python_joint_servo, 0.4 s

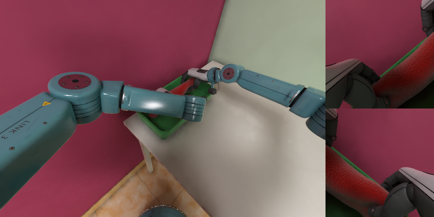R joints 82 37 -83 74 98 -26 -20, 667 -117 871, 19 31 -93, 68 64 35, 20, tips 16 29 125, 21 64 126, 4 64 125. L joints 91 -5 -103 83 36 -113 130, 548 8 871, 32 18 -93, -68 -64 -35, 19, tips 14 -31 124, 21 -64 125, 4 -65 125. Torso joints 243. Base. Head 0 50. Camera 172 0 1292, 64 0 -77, 0 -100 0
right.servo_j([1.431, 0.637, -1.449, 1.284, 1.717, -0.454, -0.342])
right.gripper.move(0.020)
right.move_thumb(0.016, 0.029, 0.125)
right.move_index(0.021, 0.064, 0.126)
right.move_middle(0.004, 0.064, 0.125)
left.servo_j([1.587, -0.084, -1.805, 1.454, 0.627, -1.972, 2.272])
left.gripper.move(0.019)
left.move_thumb(0.014, -0.031, 0.124)
left.move_index(0.021, -0.064, 0.125)
left.move_middle(0.004, -0.065, 0.125)
torso.move(0.243)
base.move(0.000, 0.000, 0.000)
head.move(-0.002, 0.872)

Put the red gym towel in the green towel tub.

right.servo_j([1.427, 0.673, -1.470, 1.322, 1.703, -0.467, -0.326])
right.gripper.move(0.016)
right.move_thumb(0.015, 0.032, 0.124)
right.move_index(0.021, 0.061, 0.125)
right.move_middle(0.004, 0.063, 0.125)
left.servo_j([1.515, -0.100, -1.750, 1.446, 0.569, -2.000, 2.254])
left.gripper.move(0.003)
left.move_thumb(0.016, -0.035, 0.123)
left.move_index(0.021, -0.060, 0.124)
left.move_middle(0.004, -0.064, 0.125)
